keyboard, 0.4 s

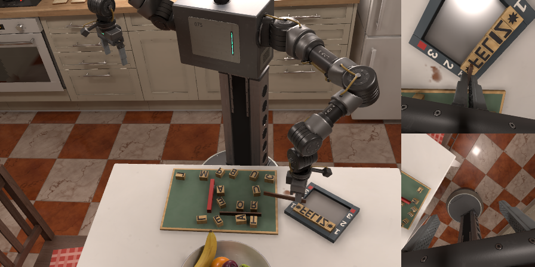R -407 807 1383, 0 100 0, -66 0 75, 110. L 224 1170 939, 0 100 1, -33 1 -94, 5. Camera 1999, -7 66 74, 99 10 0

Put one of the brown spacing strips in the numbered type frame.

L> d81 f10 s30 e9 x5
